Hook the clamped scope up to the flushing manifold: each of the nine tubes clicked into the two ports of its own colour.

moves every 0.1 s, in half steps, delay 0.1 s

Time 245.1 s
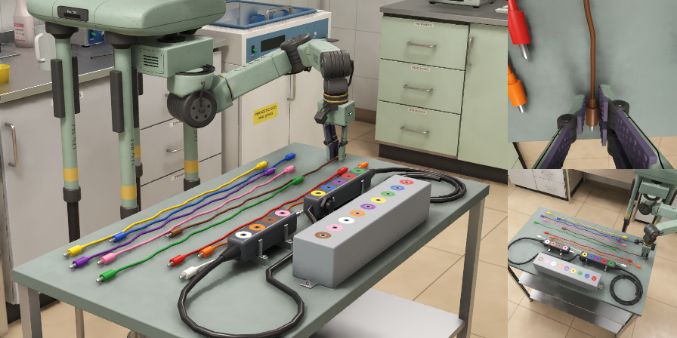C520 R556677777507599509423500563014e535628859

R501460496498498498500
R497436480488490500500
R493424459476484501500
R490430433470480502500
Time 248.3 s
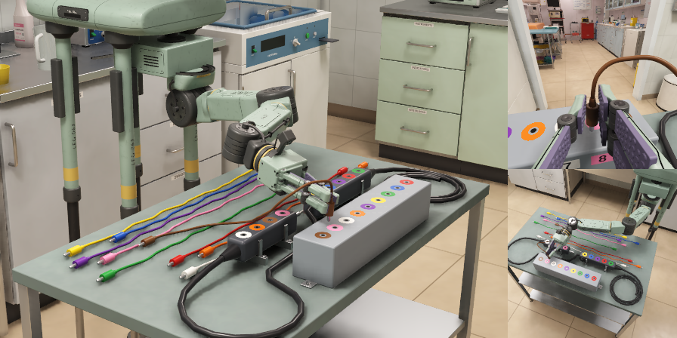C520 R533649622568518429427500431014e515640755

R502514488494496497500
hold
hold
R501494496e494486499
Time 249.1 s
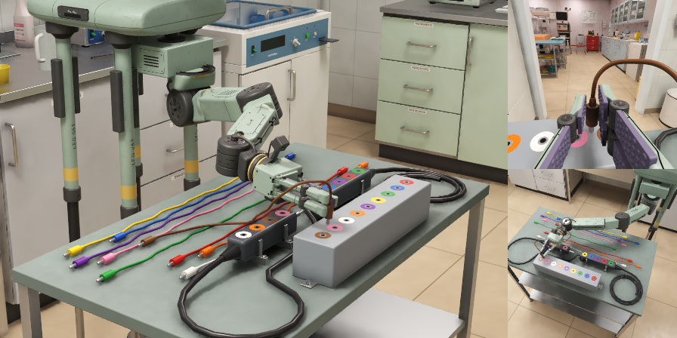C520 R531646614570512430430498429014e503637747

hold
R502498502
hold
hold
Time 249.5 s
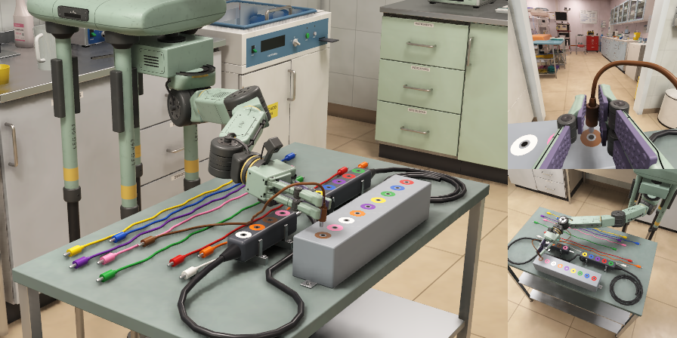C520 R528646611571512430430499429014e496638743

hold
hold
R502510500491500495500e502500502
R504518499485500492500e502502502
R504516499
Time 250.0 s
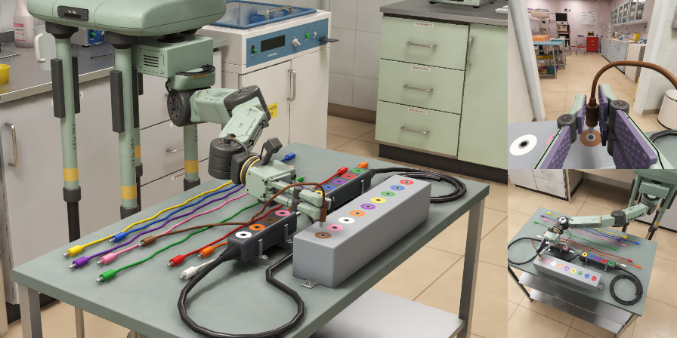C520 R528646611571509430430498429014e496638743

R502510500498500500500
R502508500502500502500
R502516500502500502500
R500524500
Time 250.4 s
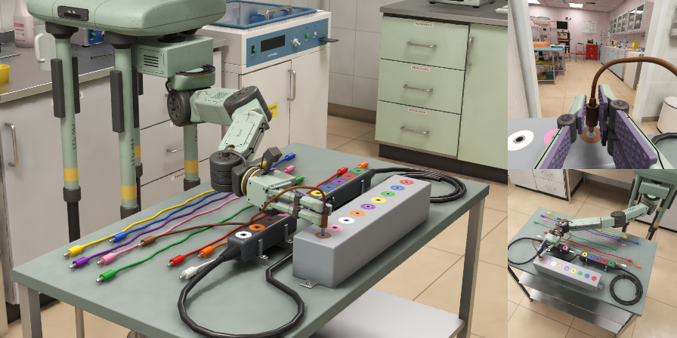C520 R529649611571505430430496429014e496639743

R500530500500500502500
R502540498502500504500
R502550498507500505500e496506497
R502558498e494502497
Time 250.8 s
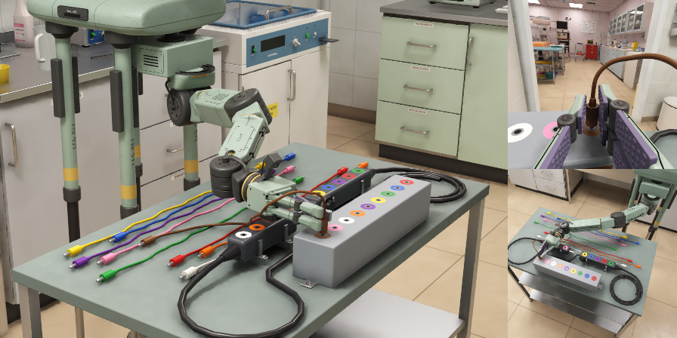C520 R529652611571504429430495429014e497641743

R503568496511500507500
R503568496511500509500
hold
hold
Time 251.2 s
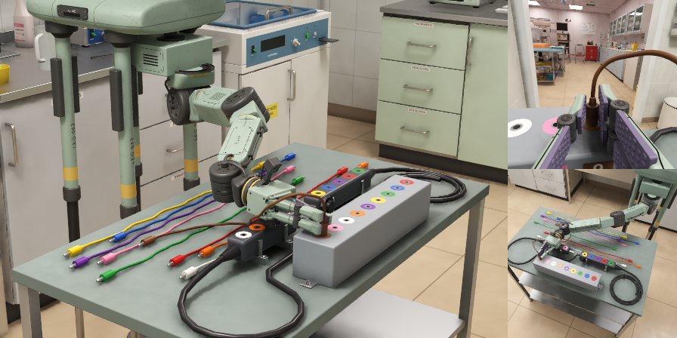C520 R529654611571503429429496429014e495640742

hold
R502528498507500505500
R500500498502500502500
R500494500500500500500
R502494500500500500512
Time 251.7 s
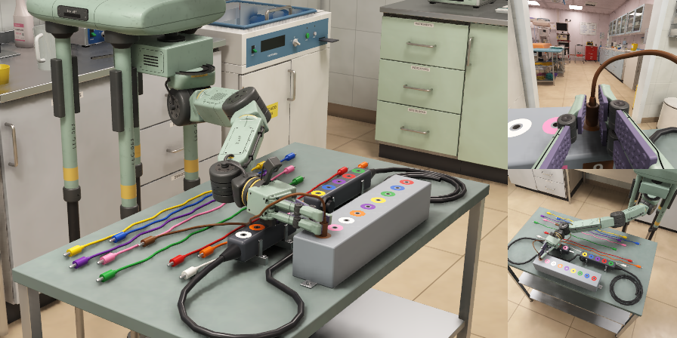C520 R529654611571504429429496429014e496639743

hold
hold
hold
hold
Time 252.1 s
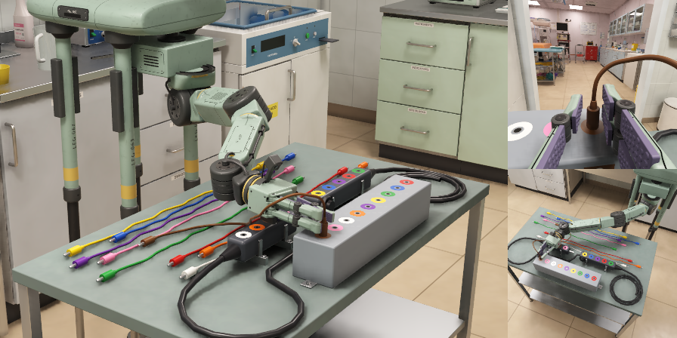C520 R529653611571504429429496429027e496639743

R498500500
hold
hold
hold
R487498512
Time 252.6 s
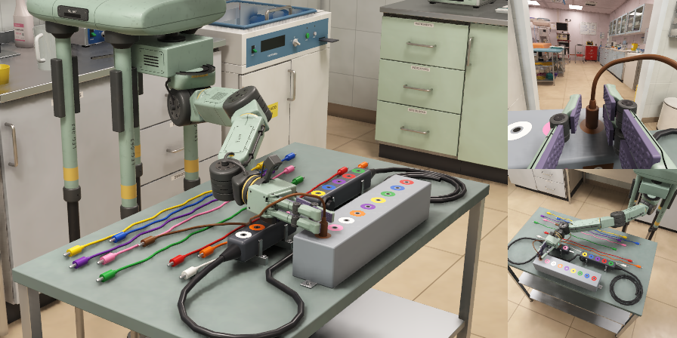C520 R529653611571504429429496429026e496639743

R477496525500502502500
R472490532511504509500
R476486533522508517500
R476484537527512523500e532438542
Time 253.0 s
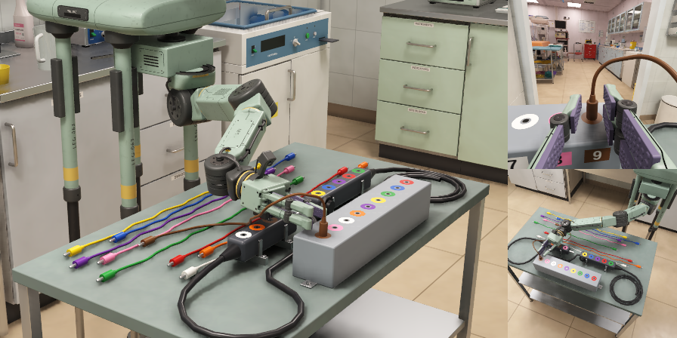C520 R525652615569507428428496430026e500634746

R481486543529512523500e532444546
R484488546529514523500e542464547
R486488550527516525500e552486548
R491490556527518523500e558504547
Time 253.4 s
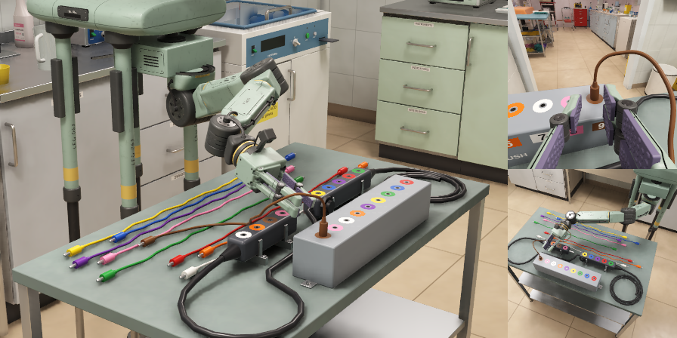C520 R521649622561529427424498435026e508623756

R493490559527520521500e558516547
R498490563525520521500e558526547
R503490568525522519500e552520548
R505492574526524517500
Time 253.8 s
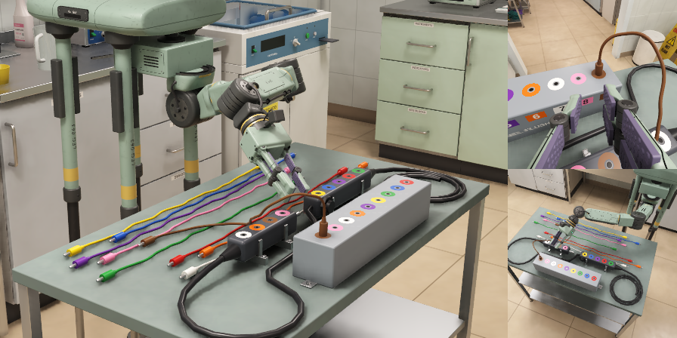C520 R519647636543554428415496447026e520626766

R506492578526526515500
R508492582524528513500
R511494587524528511500
R512496591525528507500
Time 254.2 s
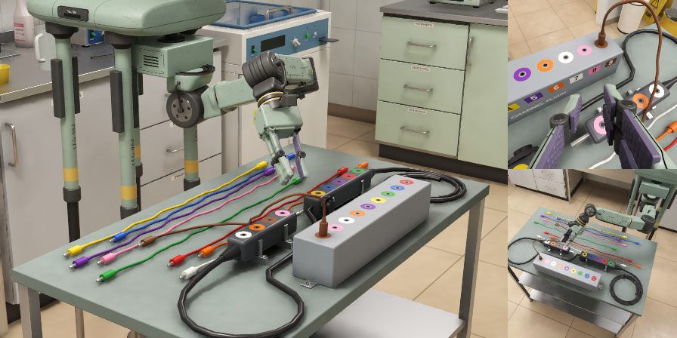C520 R520645653523570433407495464026e529626778

R512498593525530503500
R512498595524530501500
R513500601526530499500
R509500604526530497500
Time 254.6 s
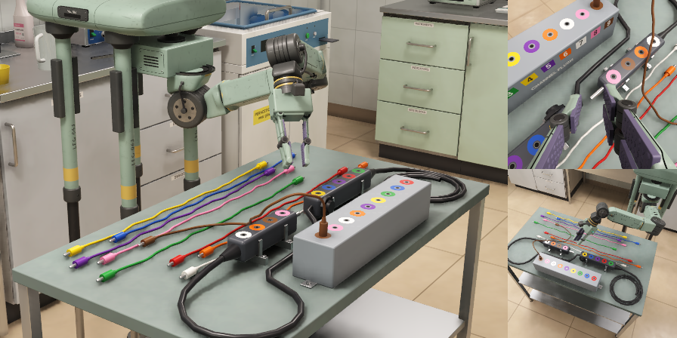C520 R522644673508581442401498483026e536626790

R509502604526530495500
R510502608525530493500
R508504608525528493500e512500549
R506506608527528491500
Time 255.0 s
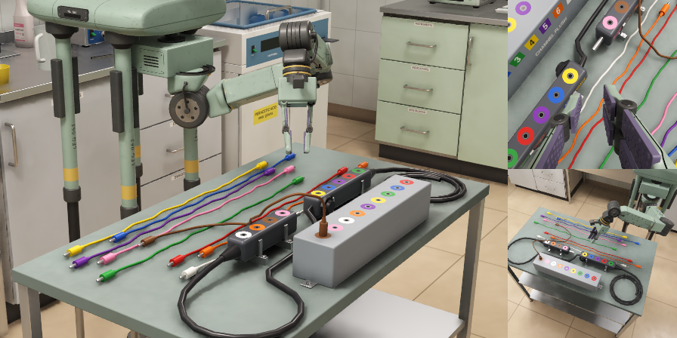C520 R524644692501589455400502502026e540625803

R504508610527528489500
R500506609527526489500e499480559
R498508609527526491500e497480559
R496510611529526490500
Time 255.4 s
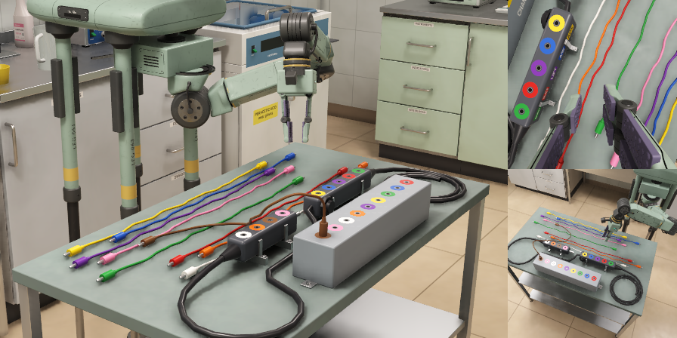C520 R525645718501596473404509526026e541624815

R496514613529526490500
R495518605529526492500
R494520596530526494500e492488545
R495524573530524498500e486474532
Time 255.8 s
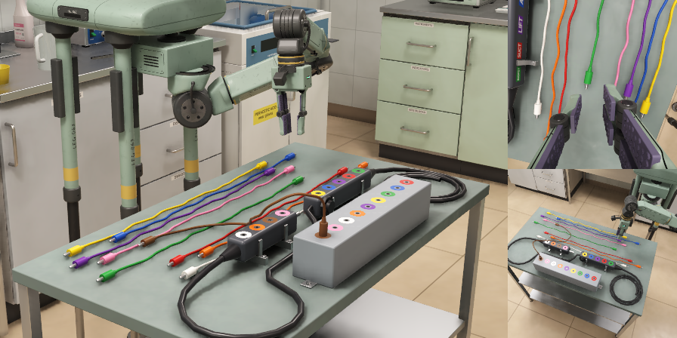C520 R524648741505599491411509545026e541622827

R497526555530522500500e489478511
R500516528520514501500
hold
R500500500
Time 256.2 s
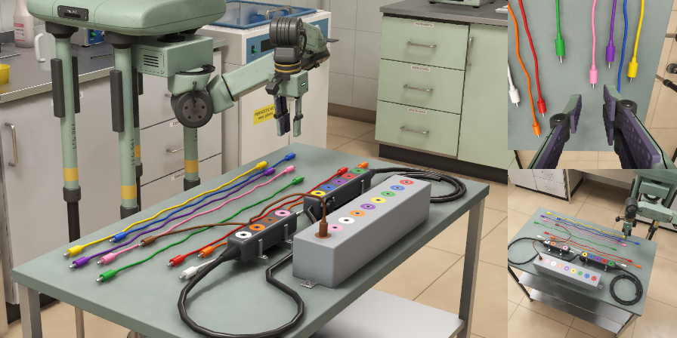C520 R523652753507599508419501558026e539619831

hold
R498508498500500500495
R490544485500500498500
R481582474
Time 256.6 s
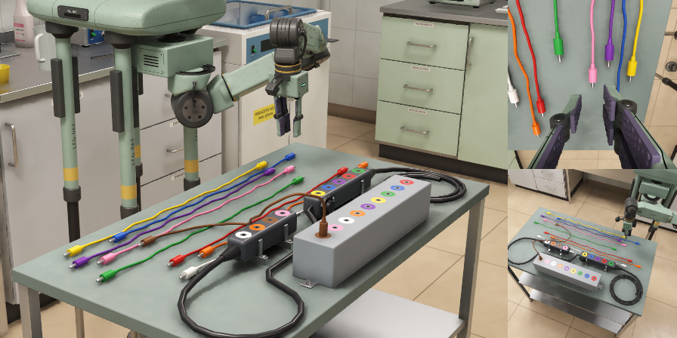C520 R523653753506599510419499559026e539619831

R485590480
R495576493500500500500
R500554500
R500538500
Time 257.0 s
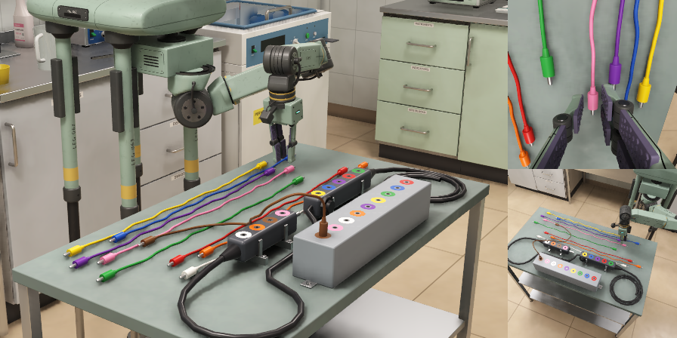C520 R520670749508599510419500559021e542625828

R500520500
R502508500
hold
R502502498
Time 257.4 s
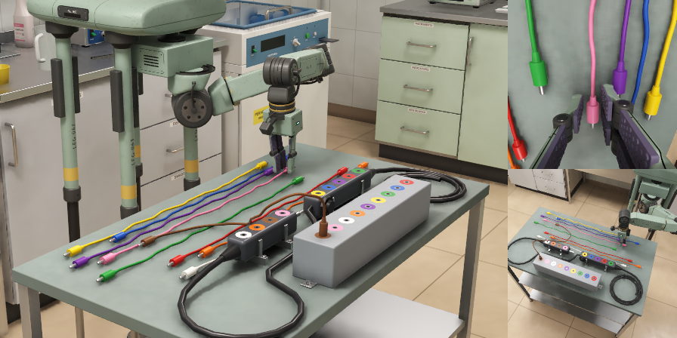C520 R520676749507599510419500559021e543628828

R502504498
R500508500
R500510500
R500508500
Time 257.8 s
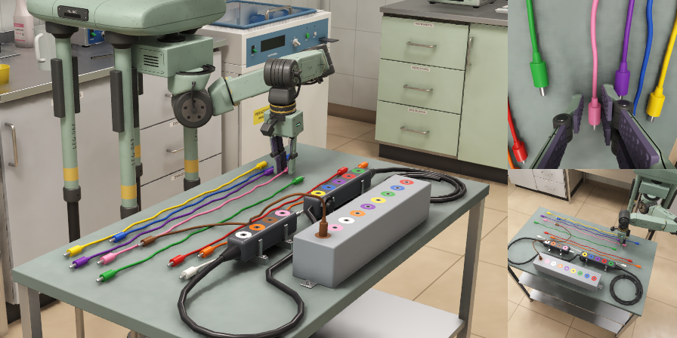C520 R521677749507599510419500559021e543628828

R500506500
R500506500500500500479
hold
hold
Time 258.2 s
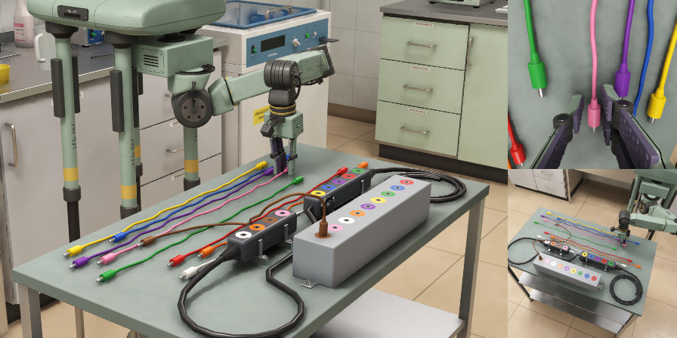C520 R520677749507599510419500559020e543629828

hold
hold
hold
hold
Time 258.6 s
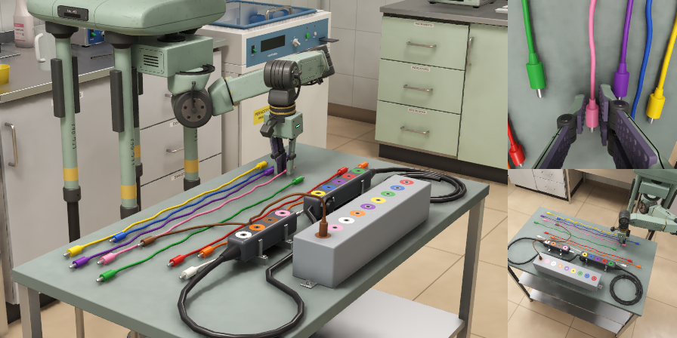C520 R520677749507599510419500559015e543629828

hold
R502504498500500498500
hold
hold
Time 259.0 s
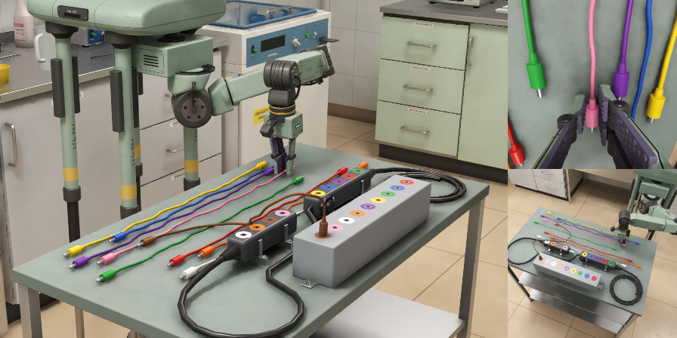C520 R520677749507599510420500559014e543629828

hold
R502484500
R501460496498498498500
R500432484488488500500
R496420466478480501500
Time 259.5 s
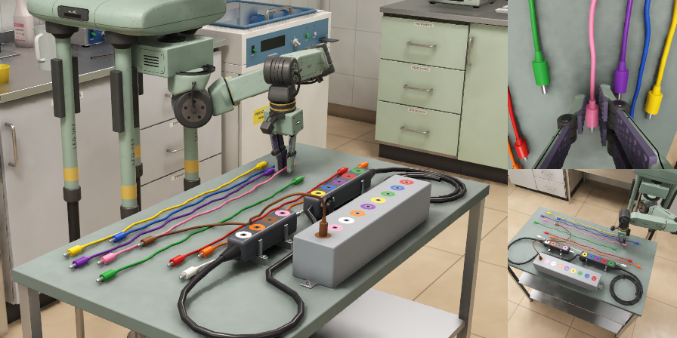C520 R521674749508599509419501559014e543627828

R495422442474474499500
R492432422471474498500
R492440408469474498500
R494448402469476498500e492482453
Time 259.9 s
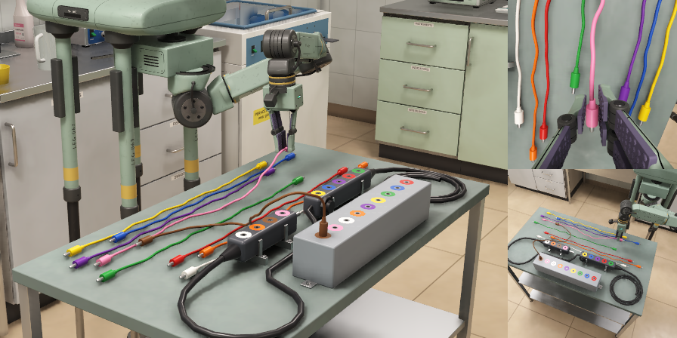C520 R519658737508599493410510543014e540620825

R497458400469476496500e500508439
R499464397469476496500e500512437
R501470395467476496500e500516436
R501472397467476496500e498518436
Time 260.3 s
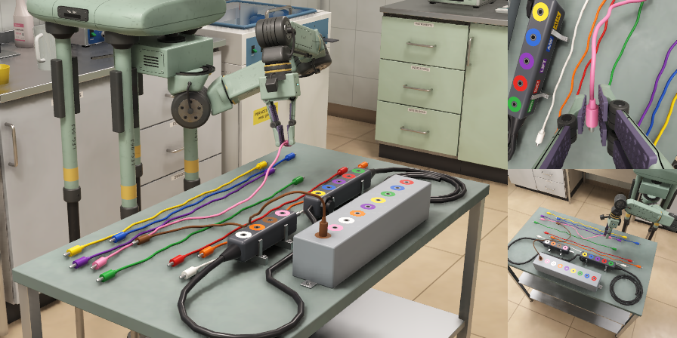C520 R518649719512596476405518526014e539619813

R505476397467476496500e493512442
R507480398469476496500e492516440
R509480396467476494500e492524435
R511486398467478494500e489520441
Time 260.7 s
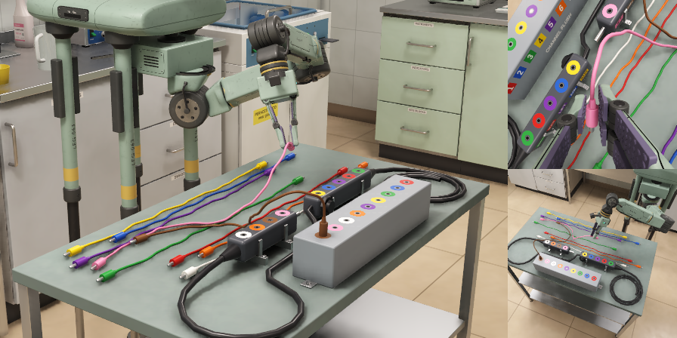C520 R519642694521587456403524501014e537622799

R513488398467478494500
R515488397467478494500
R517490399467478494500
R519494399465478494500
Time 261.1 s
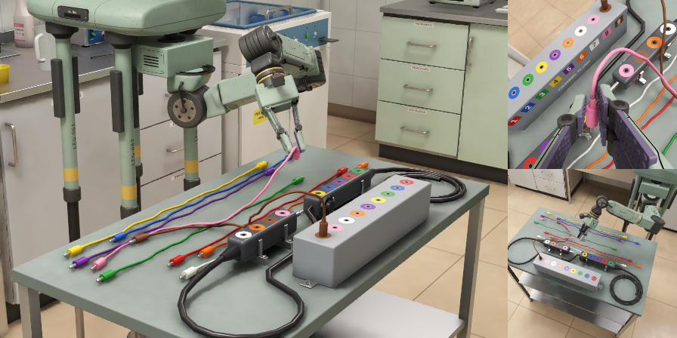C520 R521639672533575442405525479014e533624786

R521498399465478492500
R522500400465480492500
R524502406467480492500
R526506406465480492500
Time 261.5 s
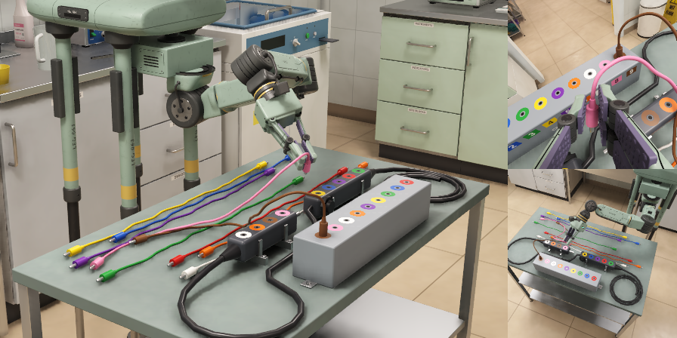C520 R525637651545558432411521459014e527626774

R525510410465482492500
R525516414465482490500e463532444
R525520424465484490500e466536452
R522526437465486490500e468540456
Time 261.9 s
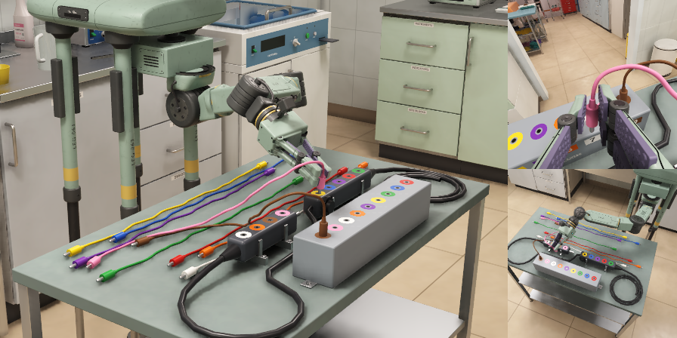C520 R531639631558538427419513442014e519632762

R520532451463486493500e471532463
R518534464465486492500e472520471
R510522481477492495500e481508480
R503510494e496506497
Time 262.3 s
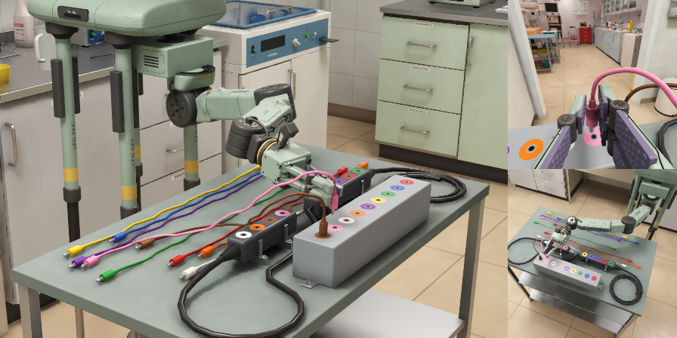C520 R535644620567515427426500433014e512638753

Re500502500
hold
hold
hold
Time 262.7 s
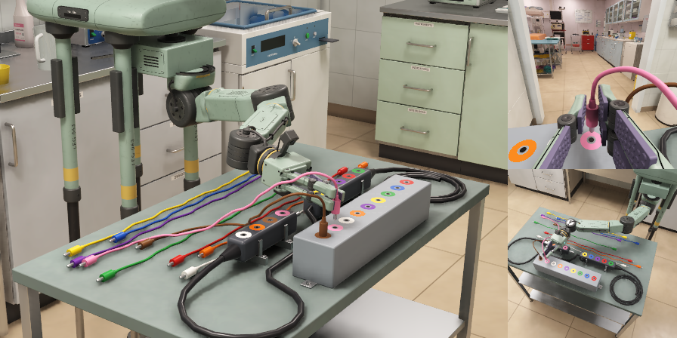C520 R535645619567512427427498432014e512639753

hold
hold
hold
hold
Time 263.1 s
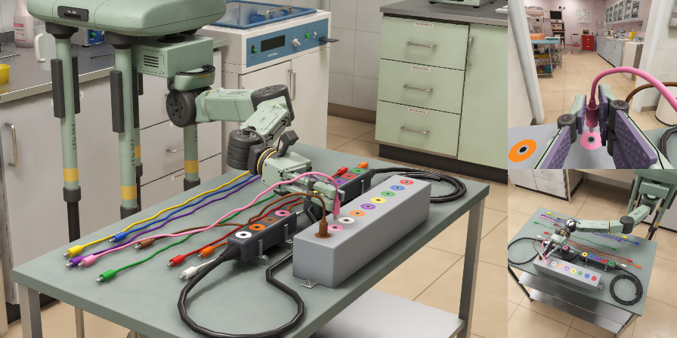C520 R535645619567512427427499432014e512639753

hold
hold
R500512500
R500522500e500498500
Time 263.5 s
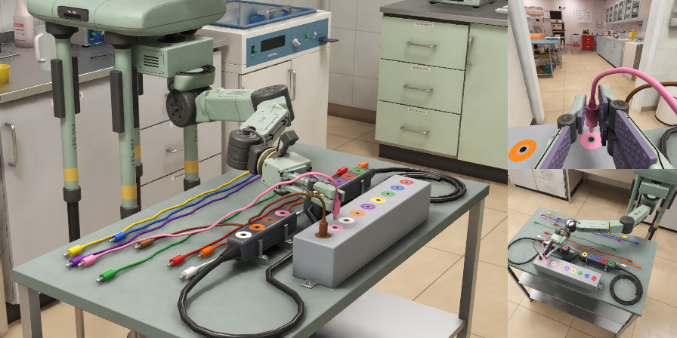C520 R535645619567512427427499432014e512639753

R500524500e498494498
R500518500e498494500
R500522500502500502500e496492501
R500528500e494490499
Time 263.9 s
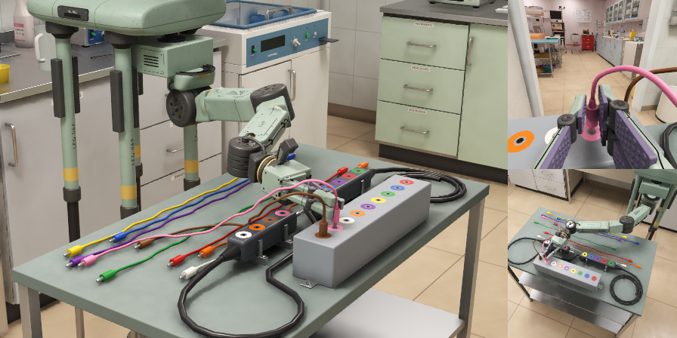C520 R536650619567512427427499432014e512639753

R502538498504500503500e496500497
R502550498507500505500e499510496
R504554498507500507500
R504564498509500509500
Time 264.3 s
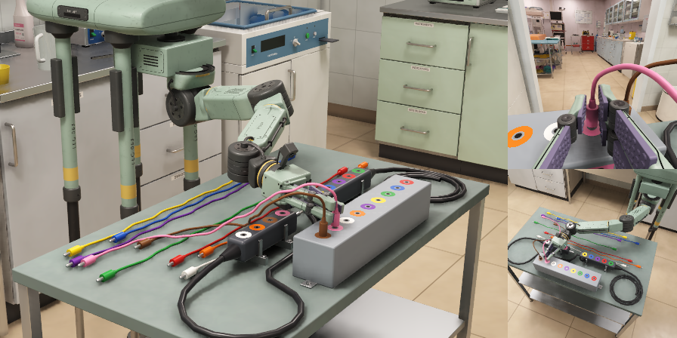C520 R536652620567511427427498432014e511637752

R503564496
R503558496
hold
hold
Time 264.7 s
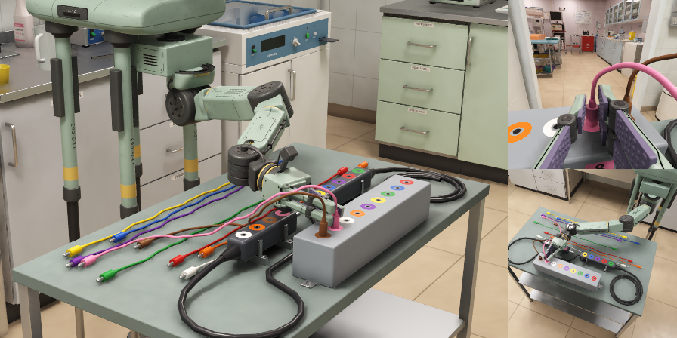C520 R536653620567511427427498432014e511638752

hold
hold
R502526498506500503500
R500502500502500500500
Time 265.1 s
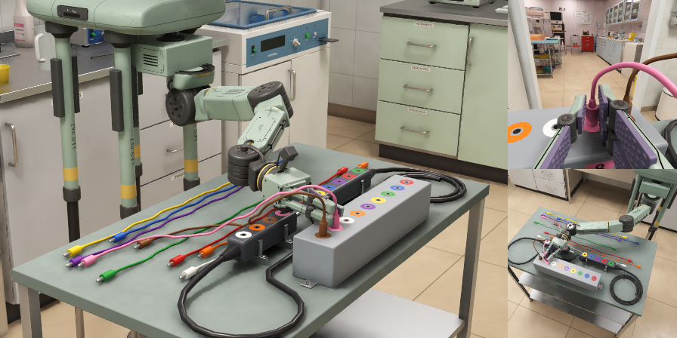C520 R536653620567511427427498432014e511638752

R500496502
R500496502500500500512
hold
hold
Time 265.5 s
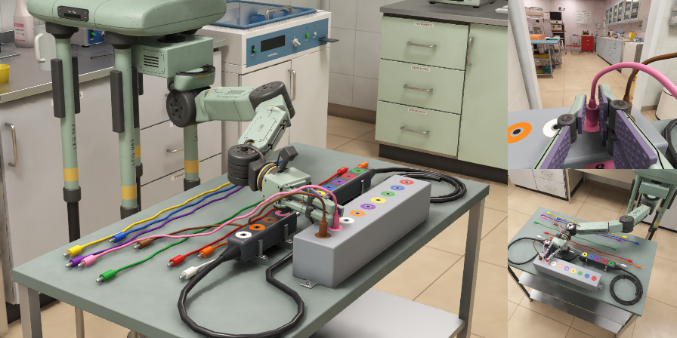C520 R536653620567511427427498432015e511638753

hold
hold
hold
R489498511
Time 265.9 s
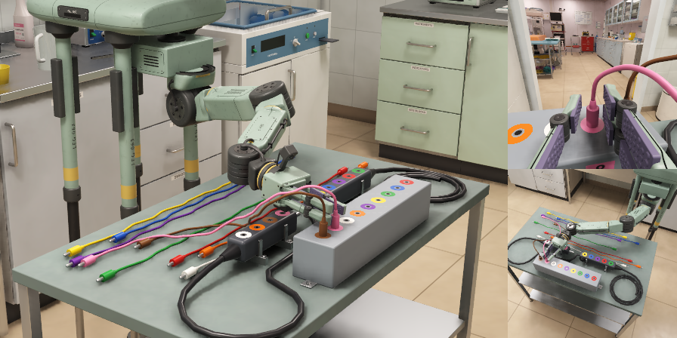C520 R535652620567511427427498432026e511637753

R477496525502500502500
R472488534513506504500
R474482537525514505500e526448543
R477482543531518506500
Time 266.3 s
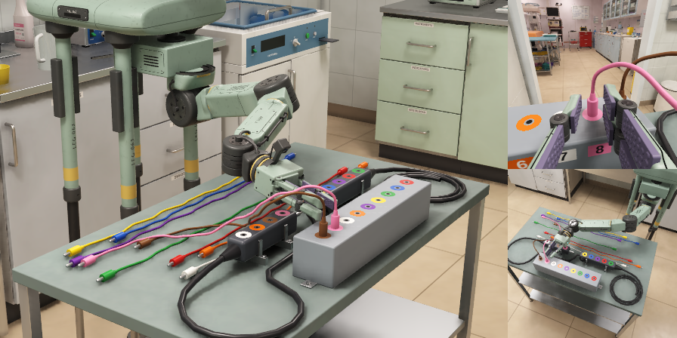C520 R531651625565517426424501434026e514634756

R481486545531520508500e531458551
R488488546531520508500e537480552
R496488551531520508500e539492550
R501488554531522508500e540502549
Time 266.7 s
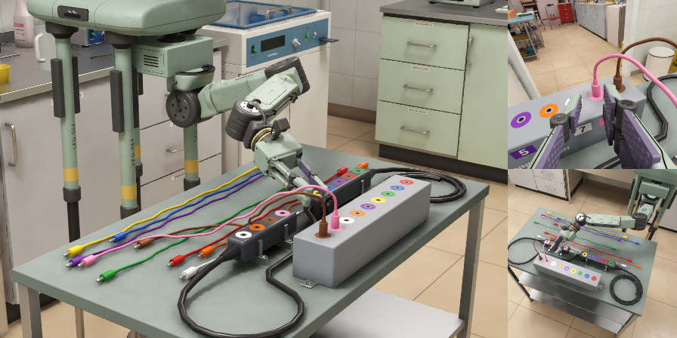C520 R528648635553536423416511447026e521625767

R505488558531522506500e540512547
R509490559529522506500e534508546
R514490563529522506500
R518492566529522504500
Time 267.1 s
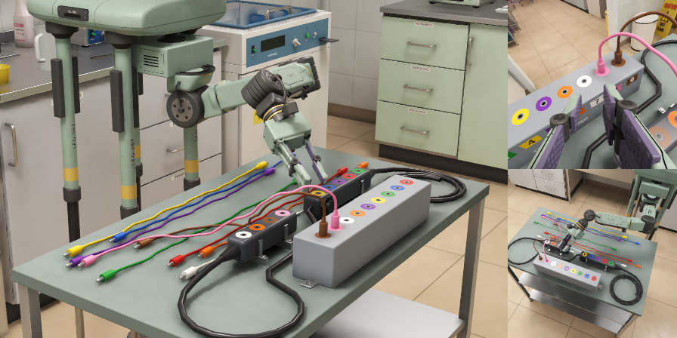C520 R529645647539555426408517464026e529626777

R521492570531524504500
R525494569531524504500
R527496573531524502500
R532498579531524502500
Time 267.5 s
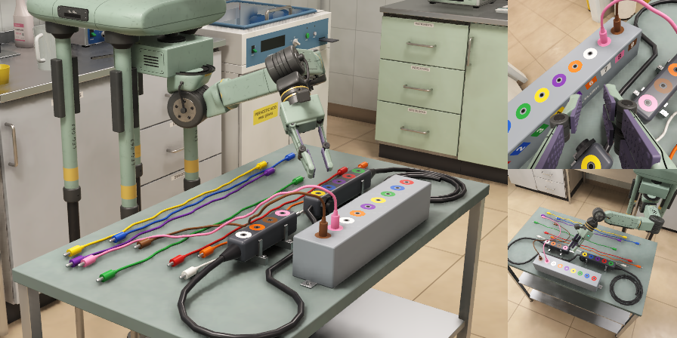C520 R534644662525571434403520485026e534624787

R534498580530522500500
R535498582528522500500
R535500584530524500500
R540502590530524498500
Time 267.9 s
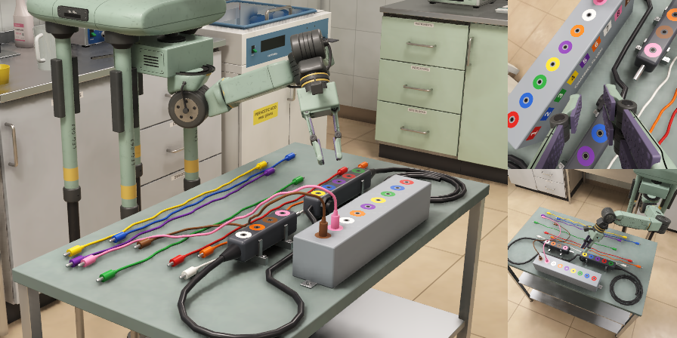C520 R540644677517582445402522503026e537623796

R540504592530524498500
R538504592530522498500
R538506596532524498500
R538508596530522496500
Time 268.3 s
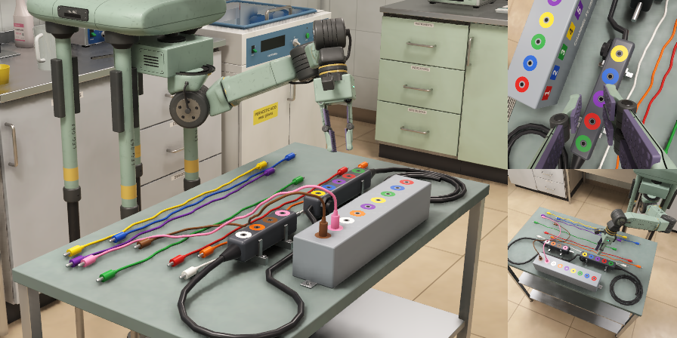C520 R549644699510593464406520527026e538621804

R539508600530522496500
R537510598530522496500
R537514598532522498500
R534520592532522498500
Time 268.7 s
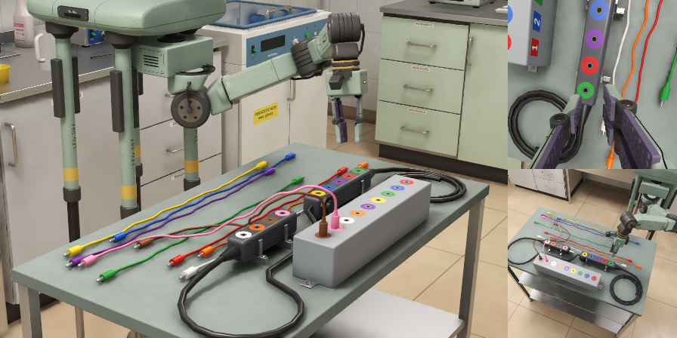C520 R556646720508598482412515546026e539620812

R531522583532522498500e497490523
R522526564532522500500
R516526546530520500500
R509518523520512499500
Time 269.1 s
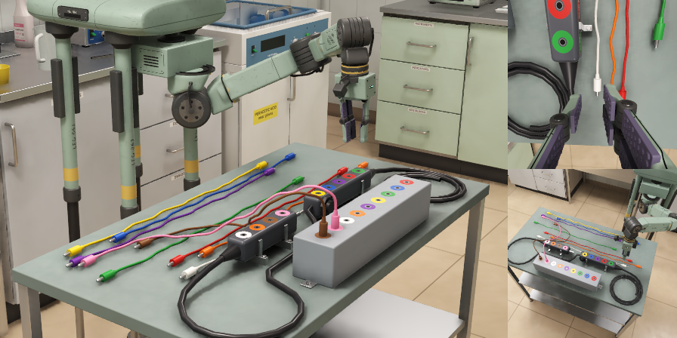C520 R562651735508600504421504562026e539619817

hold
R500500502502500500500
R500500500
R498508498
